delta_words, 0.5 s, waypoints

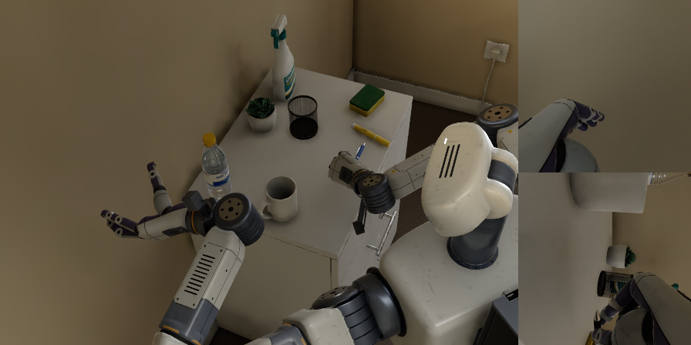R 116 1299 1081, 30 61 73, -90 -7 42, 0, tips 13 36 125, 16 55 127, 6 44 69, -10 41 61, -21 40 55. L -315 894 719, -62 -4 78, 72 -43 55, 96, tips 15 12 123, 21 -106 124, 4 -106 125, -13 -107 122, -28 -104 102. Base. Camera 1360, -7 76 64, 100 9 0

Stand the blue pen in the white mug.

R left 27 up 76 near 12 tipaway 2 ccw 8 tipleft 29t502508498i501492498m500500500r500500499l500500500 L right 0
